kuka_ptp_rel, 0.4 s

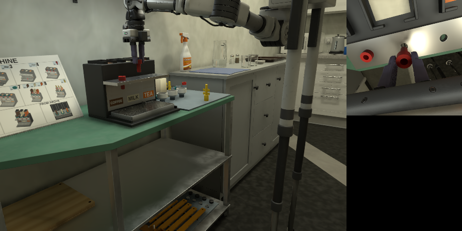R joints -87 102 85 79 79 98 6, 645 420 1037, -1 -1 -100, 1 -100 1, 27. Torso joints 649. Base. Camera -147 1172 1103, 61 -74 -27, -78 -63 -3

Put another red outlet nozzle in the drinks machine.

PTP_REL {A1 -0.75, A2 -1.10, A3 0.58, A4 1.63, A5 0.85, A6 -1.52, A7 -0.60}
GRIP(0.1)
